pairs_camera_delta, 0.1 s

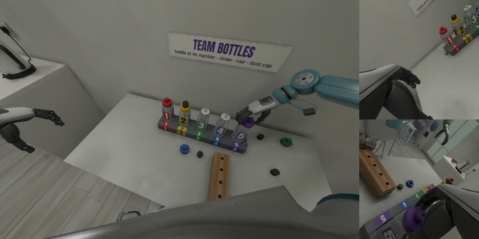R 312 10 541, 0 62 79, -100 -1 0, 63, tips 16 8 125, 21 86 126, 4 86 126. L -428 49 381, 0 62 79, -26 76 -60, 85, tips 15 3 124, 21 -97 125, 4 -97 125. Base. Camera 622, 0 -62 -78

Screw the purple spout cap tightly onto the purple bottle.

R: position x=+0 y=+1 z=-1 rotation rx=+0.0 ry=+0.1 rz=+0.0 grip=-7 thumb thumb_x=+0 thumb_y=+4 thumb_z=+0 index index_x=+0 index_y=-4 index_z=+0 middle middle_x=+0 middle_y=-5 middle_z=+0 | L: position x=+0 y=+0 z=+0 grip=-1 thumb thumb_x=+0 thumb_y=+0 thumb_z=+0 index index_x=+0 index_y=+0 index_z=+0 middle middle_x=+0 middle_y=-1 middle_z=+0 | base forward=+0 left=+0 turn_left=+0.0
